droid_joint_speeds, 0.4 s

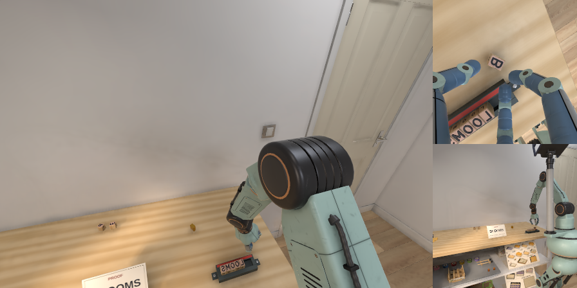R joints -3 28 122 -49 26 -163, 422 -61 878, 11 -32 -94, -87 -49 6, 31, tips 0 -44 147, 12 7 147, -11 7 147. Torso joints 285. Base. Camera 61 187 1566, 86 -22 -46, -25 -97 0

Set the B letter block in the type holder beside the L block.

[0.01, 0.03, -0.01, -0.02, -0.02, -0.01, 0.78, 0.000, 0.000, 0.000, 0.000, 0.000, 0.000, 0.000, 0.000, 0.000, 0.000, 0.000, 0.000, 0.000]
